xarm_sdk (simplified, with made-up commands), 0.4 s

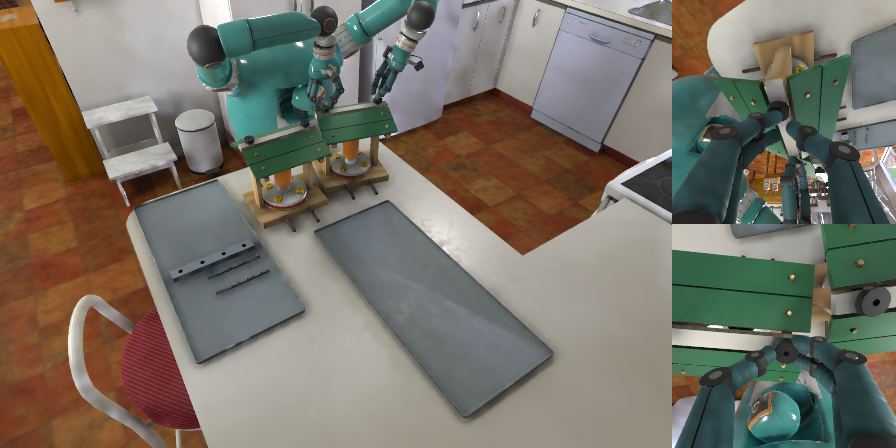R 338 -31 262, 0 0 -100, -11 -99 0, 15, tips 0 -16 144, 12 16 146, -12 16 145. L 385 124 281, -20 -37 -91, 89 -46 0, 4, tips 0 11 146, 12 -10 146, -12 -10 146. Base. Camera 1319 -614 874, -61 39 -69, 53 85 0
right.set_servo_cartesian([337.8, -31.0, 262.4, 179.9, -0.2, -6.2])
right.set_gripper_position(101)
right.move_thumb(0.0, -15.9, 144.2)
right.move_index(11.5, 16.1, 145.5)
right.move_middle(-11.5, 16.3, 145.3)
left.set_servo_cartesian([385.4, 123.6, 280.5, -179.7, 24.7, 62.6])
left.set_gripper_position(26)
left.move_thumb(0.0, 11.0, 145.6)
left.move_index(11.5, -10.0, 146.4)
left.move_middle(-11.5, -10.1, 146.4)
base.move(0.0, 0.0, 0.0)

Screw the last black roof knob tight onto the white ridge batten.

right.set_servo_cartesian([340.2, -31.1, 260.2, 180.1, -0.4, -48.1])
right.set_gripper_position(0)
right.move_thumb(0.0, 7.4, 132.7)
right.move_index(11.5, -2.7, 138.1)
right.move_middle(-11.5, -1.5, 138.4)
left.set_servo_cartesian([385.5, 124.3, 278.2, -179.6, 24.7, 62.7])
left.set_gripper_position(39)
left.move_thumb(0.0, 11.0, 144.8)
left.move_index(11.5, -14.5, 149.1)
left.move_middle(-11.5, -9.7, 146.4)
base.move(0.0, 0.2, 0.0)
